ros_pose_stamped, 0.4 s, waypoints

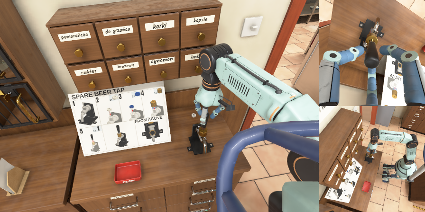R 466 48 218, 0 0 -100, 25 97 0, 35, tips 0 -26 147, 22 13 147, -22 13 146. Base. Camera 66 345 746, 69 -20 -69, -33 -94 -6
pose: {position: {x: 0.4656, y: 0.0480, z: 0.2181}, orientation: {x: 0.124, y: 0.992, z: 0.000, w: 0.001}}
gripper: {position: 0.0352}
thumb: {thumb_x: 0.0000, thumb_y: -0.0256, thumb_z: 0.1465}
index: {index_x: 0.0225, index_y: 0.0126, index_z: 0.1467}
middle: {middle_x: -0.0220, middle_y: 0.0127, middle_z: 0.1464}
base: {forward: 0.0000, left: 0.0000, turn_left: 0.000}

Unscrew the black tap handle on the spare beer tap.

pose: {position: {x: 0.4659, y: 0.0480, z: 0.2183}, orientation: {x: 0.107, y: 0.994, z: 0.000, w: 0.001}}
gripper: {position: 0.0236}
thumb: {thumb_x: 0.0000, thumb_y: -0.0186, thumb_z: 0.1465}
index: {index_x: 0.0158, index_y: 0.0094, index_z: 0.1468}
middle: {middle_x: -0.0167, middle_y: 0.0100, middle_z: 0.1465}
